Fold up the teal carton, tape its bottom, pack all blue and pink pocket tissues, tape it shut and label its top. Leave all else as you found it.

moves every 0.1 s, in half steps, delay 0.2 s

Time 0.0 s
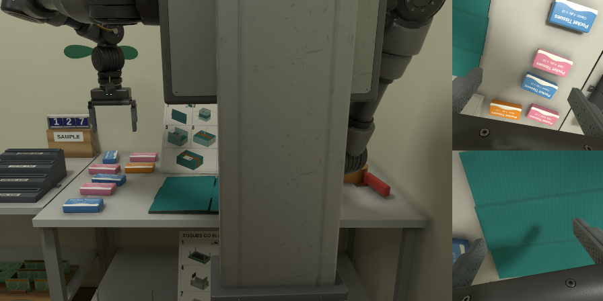C518 R524600539500600500400500496110e562571476 L410574550500600500400500496110e379480505

hold
B499500503
B498500512
B496500525
L497500497 B495500538
R495498497 B493500549
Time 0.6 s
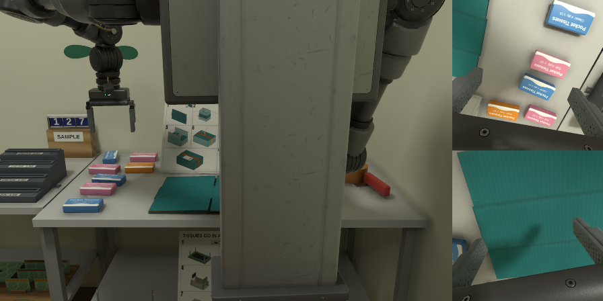C518 R522600539500600500400500494110e562571477 L408574548500600500400500494110e378480503

L497500495 B491499559
B489499567
L499498496 B488499574
B487499578
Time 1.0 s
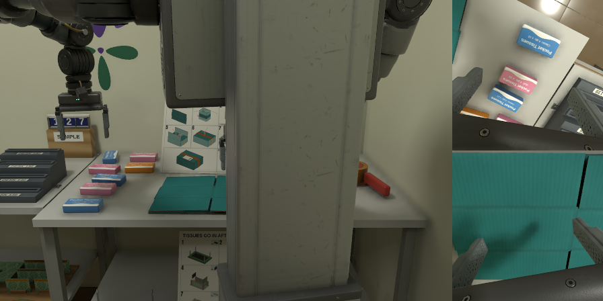C518 R506600536500600500402500480110e555571480 L391574528500600500402500480110e369480482

L499498498 B487499582
B487499582
R500500500 B487499582
B488499577
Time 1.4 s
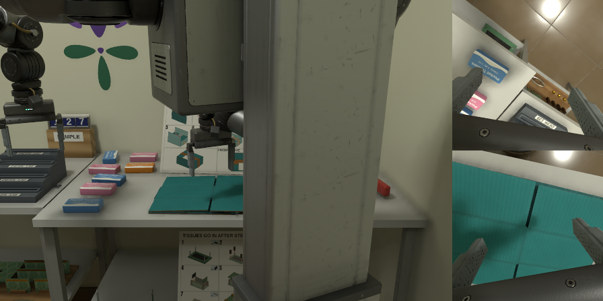C518 R485600527500600500408500461110e543571482 L374574497500600500408500461110e361480443

B489499573
B490499565
B491499556
L501500504 B492500546
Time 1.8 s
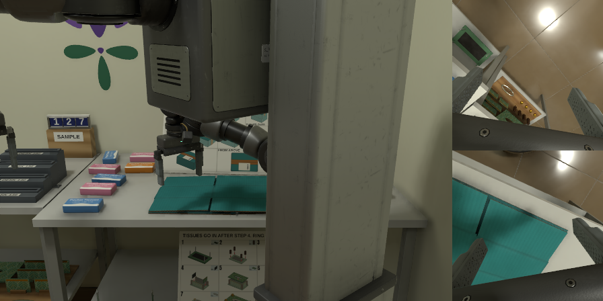C518 R462600511500600500420500440110e530571482 L362574455500600500420500440110e362480404

B494500535
R503500503 B496500522
L501500504
L502500506 B505500501
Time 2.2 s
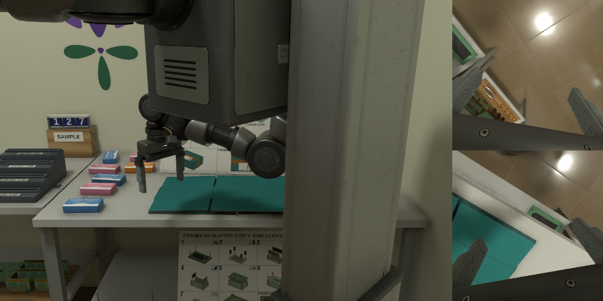C518 R452600501500600500428500430110e523571480 L360574433500600500428500430110e367480380

B513500499
R499502504 B523500499
B532500498
B541500498
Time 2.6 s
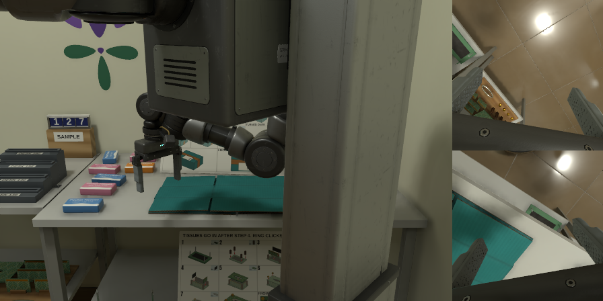C518 R450599503500600500429500430110e520571482 L358574434500600500429500430110e366480379

B548500497
B556500497
B562500496
B567500496
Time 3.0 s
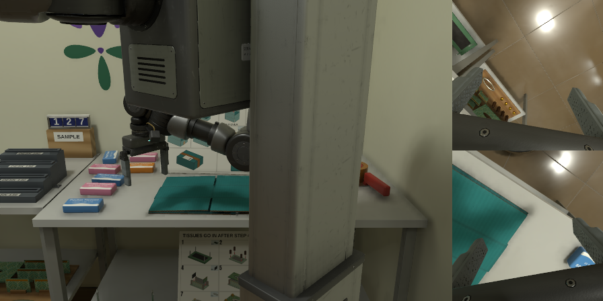C518 R438600516500600500428500430110e510571493 L346574448500600500428500430110e355480391

B570500495
B574499495
B575499495
B574500496
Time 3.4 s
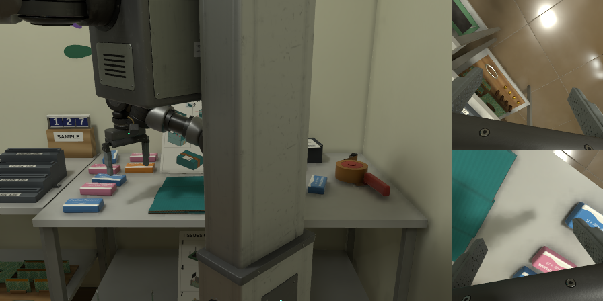C518 R420600537500600500427500431110e492571512 L327574470500600500427500431110e336480412

B572500498
B570500496
B565499495
B560500496
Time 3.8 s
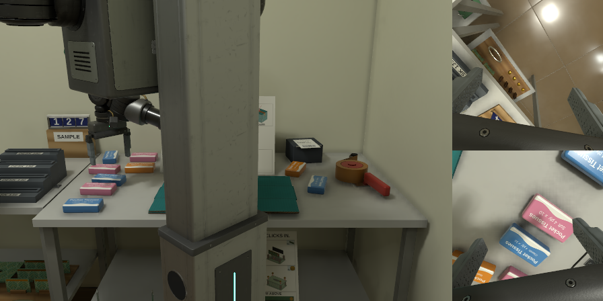C518 R400600560500600500427500432110e472571534 L307574494500600500427500432110e315480436

B554500497
B547500498
B539500497
B530500498
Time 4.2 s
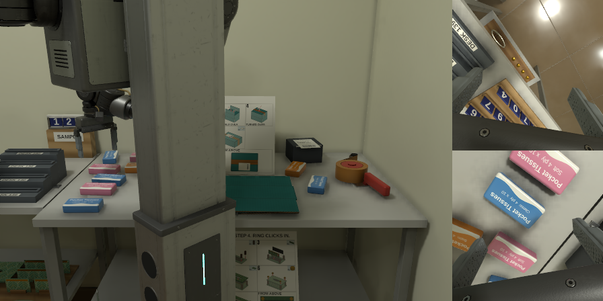C518 R385600579500600500426500433110e456571552 L291574514500600500426500433110e298480456

B520500498
B511500499
B503500497
B499500491
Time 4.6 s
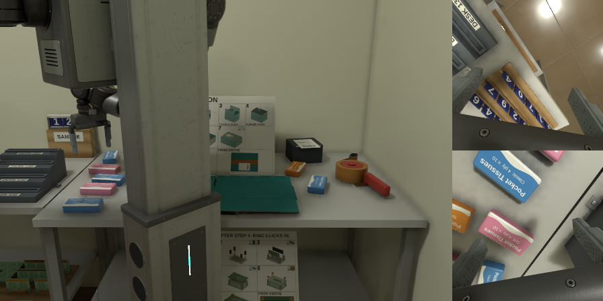C518 R378600588500600500425500433110e448571562 L283574523500600500425500433110e289480467

B497500482
B496500472
L502500506 B495500462
R503500503 B495500454
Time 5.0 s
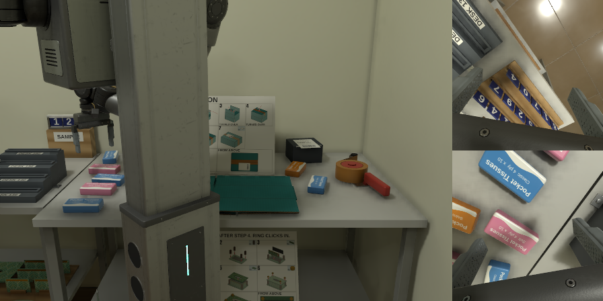C518 R382600589500600500423500436110e449571562 L285574527500600500423500436110e288480471

L503498503 B494500446
B493500439
R502500499 B492500433
L501500502 B491500427
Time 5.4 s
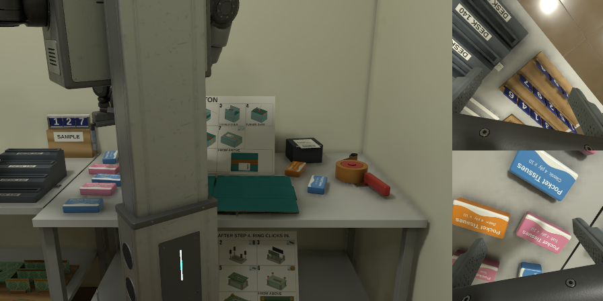C518 R397600595500600500415500447110e459571560 L292574547500600500415500447110e288480489

B490500422
B490500416
R502500499e496500493 L502498499 B490501414
B490501412
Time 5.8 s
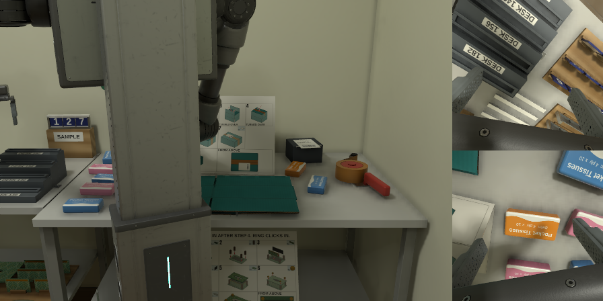C518 R421600599500600500406500466110e474571552 L309574575500600500406500466110e292481518

B490501412
B490501412
B490501413
B490501415
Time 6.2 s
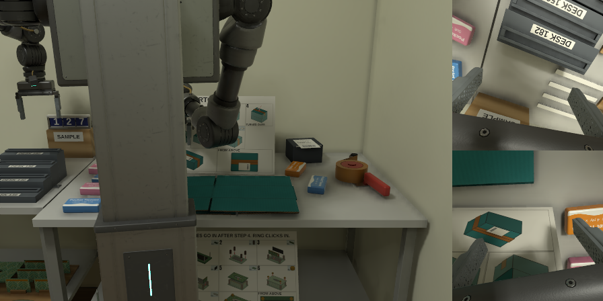C518 R450600598500600500401500490110e489571539 L336574602500600500401500490110e305480550

B490501420
B491500425
B491500430
B492500435
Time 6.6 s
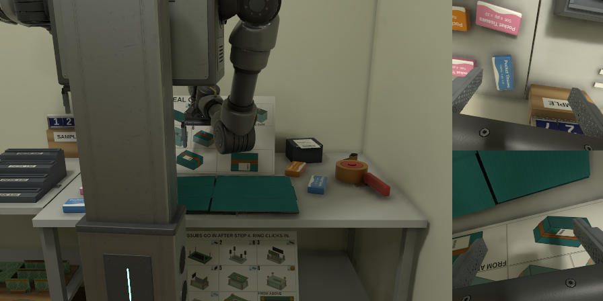C518 R477600590500600500401500513110e501571523 L366574621500600500401500513110e325480578

B493500442
B494500450
L499500498 B495500459
R498500501 L498500499 B496500468
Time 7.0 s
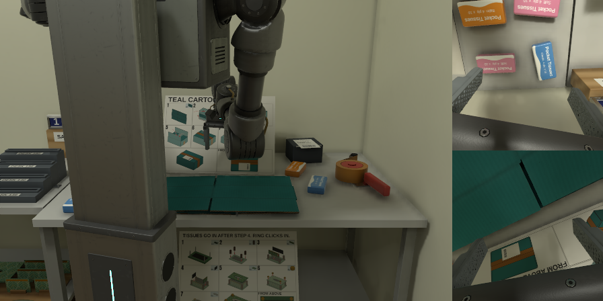C518 R495600580500600500405500531110e508571509 L392574630500600500405500531110e345480596

L496500499 B498500478
R496498501 B499500487
Re507500502 L496500499
hold
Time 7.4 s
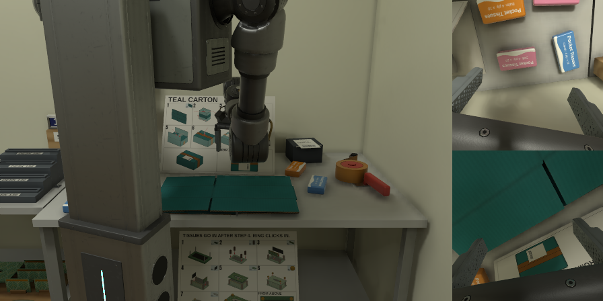C518 R504600575500600500408500539110e510571502 L404574633500600500408500539110e356480604

R500500500
hold
hold
hold
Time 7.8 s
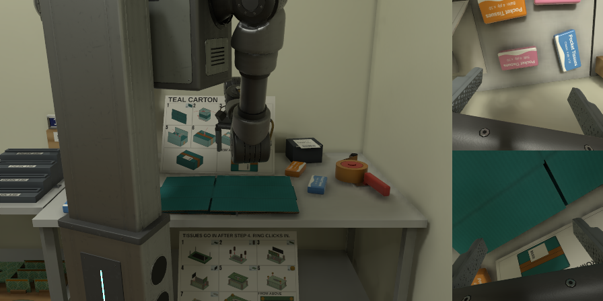C518 R504600574500600500408500539110e511571501 L405574633500600500408500539110e357480605

R551510505508468481460
R600518509515434463460e569508472
R631522511517414452460e589508460
R625516511515410453462
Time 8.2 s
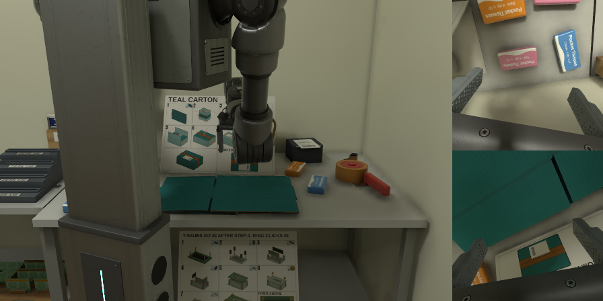C518 R509601575507600503404506527103e513571501 L404574633500600500408500539110e357480605

R620510510510410452500
R610506511504410451500
R603504508498410453500
R598504503494410452500
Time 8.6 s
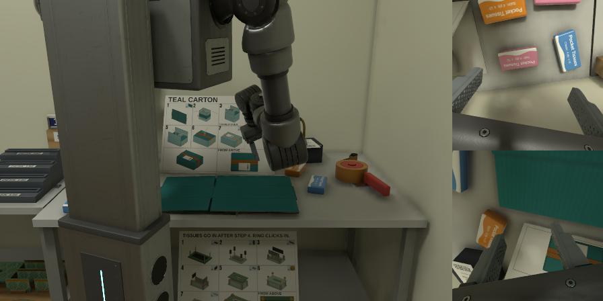C518 R530604577529593521408533477058e532571493 L405574633500600500408500539110e357480605

R593502501490412453500
R590500497486412454500
R590500495480410456500
R590502489476412457500
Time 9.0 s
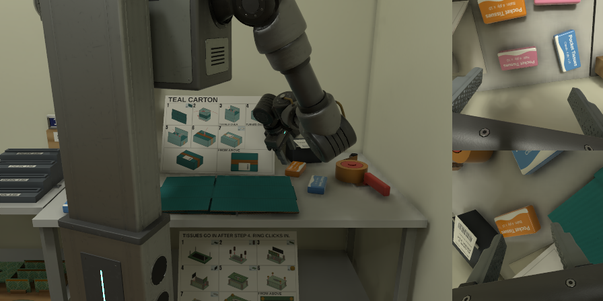C518 R552604578540582542460556428058e559563488 L405574633500600500408500539110e357480605

R592506482473412460500
R595506477471412460500
R601506474468412463500
R604506471466412465500
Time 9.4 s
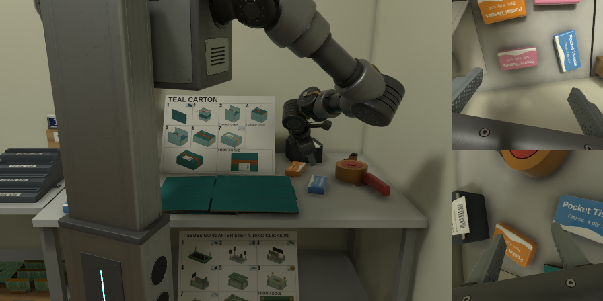C518 R570605576535578551525545414058e586540487 L405574633500600500408500539110e357480605

R605506468465410470500
R605506468467408476500
R601504467470406481500
R593504470474406486500
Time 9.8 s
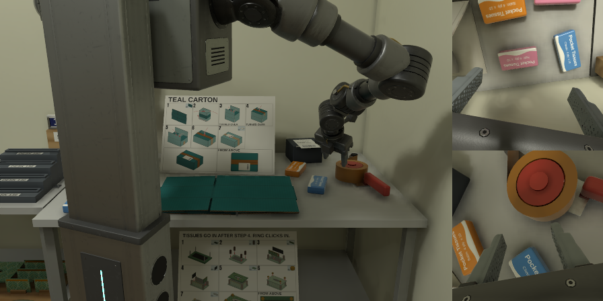C518 R587607571525582551573519434058e597524481 L405574633500600500408500539110e357480605

R575504472481416490500
R559502481486426495500
R538500486491446496500
R523498492493464498500
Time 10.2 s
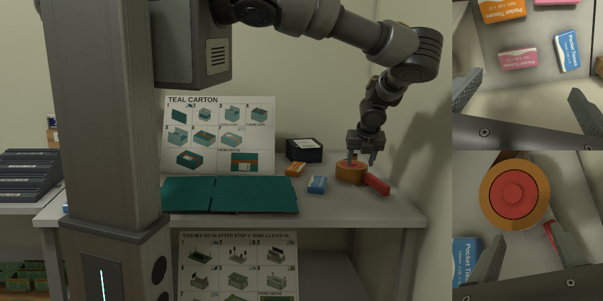C518 R607608564502590544600501493058e602514480 L405574633500600500408500539110e357480605

R509500496
hold
R500500500500500500500
hold
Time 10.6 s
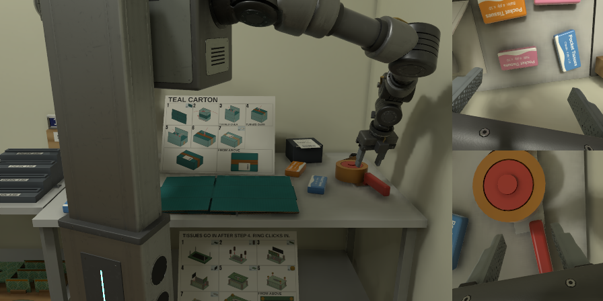C518 R611608563494591540599500515058e602512483 L405574633500600500408500539110e357480605

hold
R505526503
R509550504
R511566503
R511562503
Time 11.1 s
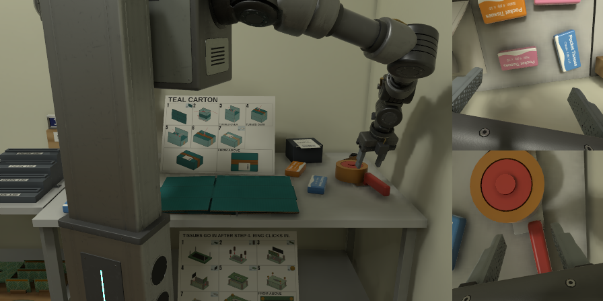C518 R612610563494591540599500515058e601512484 L405574633500600500408500539110e357480605

R507560502
R504554501500500500460
R502534499500500500460
R500514500502500499460
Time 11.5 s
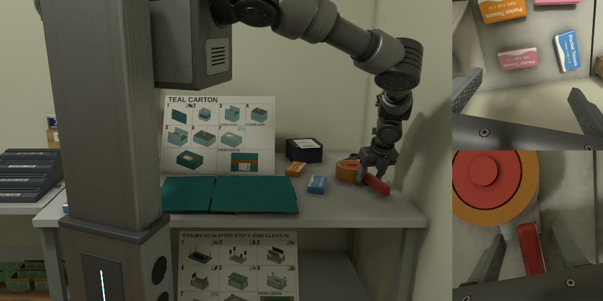C518 R614623564494592540599500515058e597520490 L405574633500600500408500539110e357480605

R500502500502500499460
R500500500500500500468
R500500500
hold
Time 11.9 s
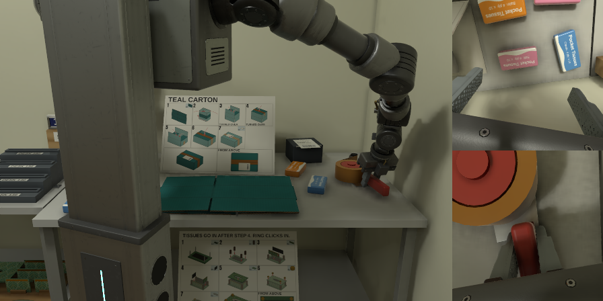C518 R614626564494591540599500515022e595523492 L405574633500600500408500539110e357480605

hold
hold
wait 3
R498496499
R491470488
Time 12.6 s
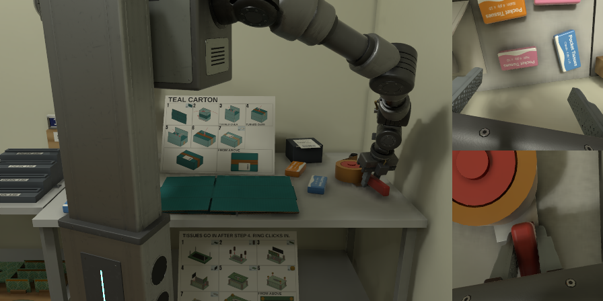C518 R614626564494591540599500515022e595523492 L405574633500600500408500539110e357480605

R480444472500502500500
R474432449502506499500
R468440417502508501500
R464458387502510501500
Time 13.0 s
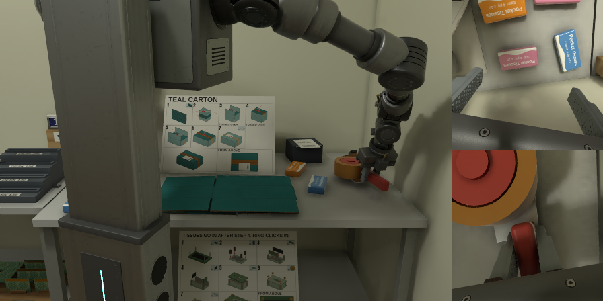C518 R612620561495592539599499514022e598520487 L405574633500600500408500539110e357480605

R462472369502510501500
R457486360501512502500
R456490363501512504500
R456500369501514502500
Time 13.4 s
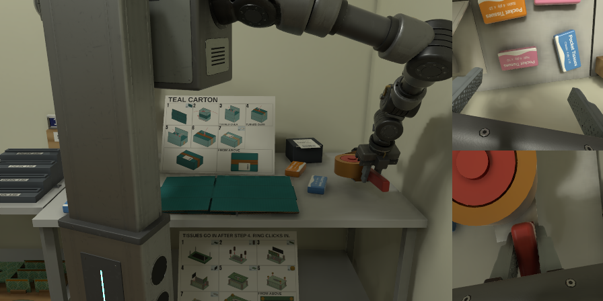C518 R605613538498592540600499507022e604511465 L405574633500600500408500539110e357480605

R460512384502514501500
R467532412502512501500
R478546438502508501500
R487558466
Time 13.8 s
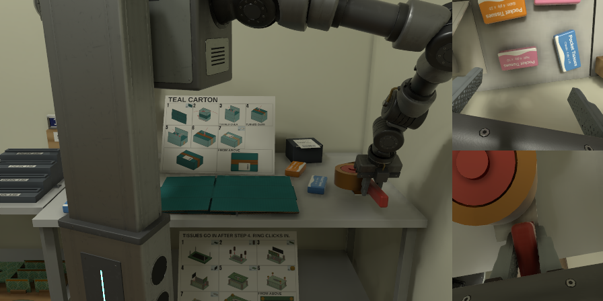C518 R597614514501592540600500497022e604503446 L405574633500600500408500539110e357480605

R496558486502502499536
R497538497
hold
hold
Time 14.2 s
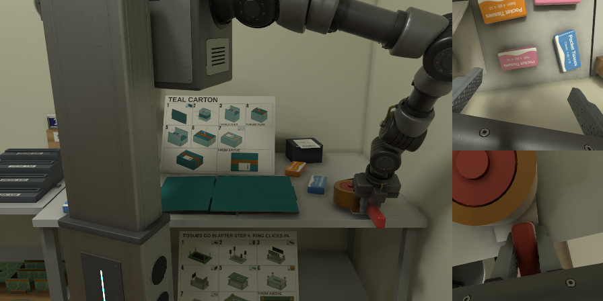C518 R595624508502592540600500495022e602508445 L405574633500600500408500539110e357480605

hold
hold
hold
hold
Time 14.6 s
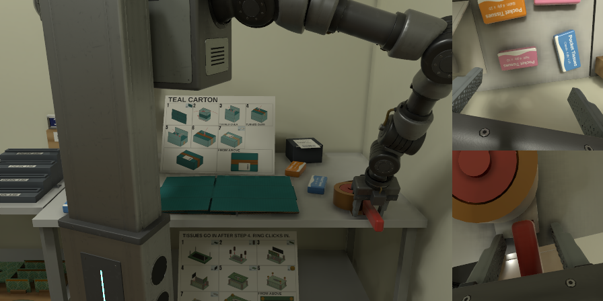C518 R595625508502591541600500494058e602509445 L405574633500600500408500539110e357480605

R500500500
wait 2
R500468500
R500438500
R502416499
